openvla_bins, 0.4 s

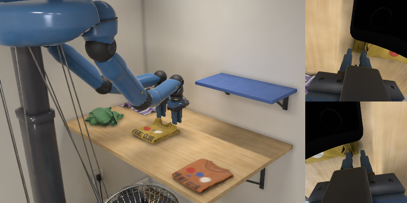R 131 106 1881, 4 94 34, 75 -25 61, 24. L 48 77 1970, 4 94 34, -75 25 -62, 23. Base. Camera 815, -4 -94 -34

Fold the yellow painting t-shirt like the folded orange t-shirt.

129 127 129 128 128 128 65 129 127 129 129 128 128 64 128 128 128
